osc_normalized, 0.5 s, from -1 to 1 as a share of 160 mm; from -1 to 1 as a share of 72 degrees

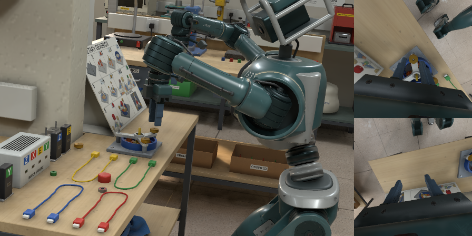R 386 -237 173, 0 0 -100, -1 100 0, 60. L 398 2 83, 1 1 -100, -59 81 0, 35. Base. Camera 38 1747 574, 16 -95 -26, -98 -19 9

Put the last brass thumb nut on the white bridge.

[0.000, 0.000, 0.000, 0.000, 0.000, 0.000, -0.09, -0.005, 0.005, -0.125, 0.000, 0.000, 0.000, 0.37, 0.000, 0.000, 0.000]
